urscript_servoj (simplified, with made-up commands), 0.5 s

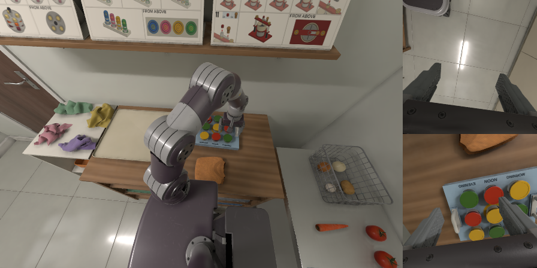R joints 126 20 36 86 0 38 -32, -177 -515 192, 0 -1 -100, 100 -7 0, 94. L joints 43 16 33 100 0 31 -43, 321 432 192, 0 0 -100, 0 100 0, 94. Torso joints 805. Base. Head -86 57. Camera -56 -70 838, 4 -54 -84, -100 -7 0
right: servoj([2.1993, 0.3522, 0.6288, 1.4950, 0.0032, 0.6567, -0.5588])
right: rq_move(0)
left: servoj([0.7495, 0.2869, 0.5720, 1.7379, 0.0000, 0.5462, -0.7496])
left: rq_move(0)
set_torso([0.805])
set_base([0.000, 0.000, 0.0000])
set_head([-1.4995, 0.9995])

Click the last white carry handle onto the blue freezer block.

halt
